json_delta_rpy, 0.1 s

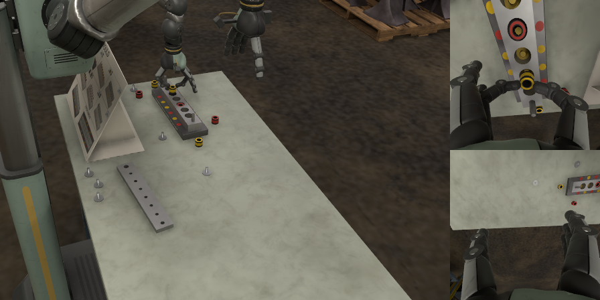R 487 -274 417, 0 0 -100, 0 100 0, 126, tips 0 -75 145, 23 74 147, 0 74 147, -23 74 147. L 452 208 82, 0 0 -100, -97 23 0, 18, tips 0 22 129, 23 -78 145, 0 -14 131, -23 -78 145. Base. Camera -77 -1306 1008, 36 71 -60, 91 -41 6

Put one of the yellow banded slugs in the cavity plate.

{"left": {"position": {"x": 0.1, "y": 0.3, "z": -4.7}, "grip": 0.03}}
